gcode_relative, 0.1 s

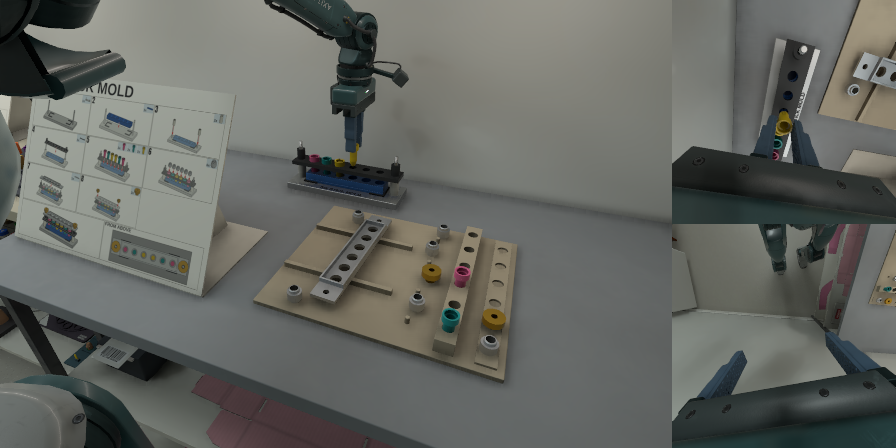R 317 -154 492, 0 0 -100, 0 100 0, 110. L 216 748 113, 0 0 -100, -33 -95 0, 21. Base. Camera 246 -42 425, -7 84 -54, 100 8 0

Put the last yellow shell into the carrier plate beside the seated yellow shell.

T2 G91 G1 X-0.1 Y0.0 Z-7.6 A0.0 B0.0 C0.0 S15.3
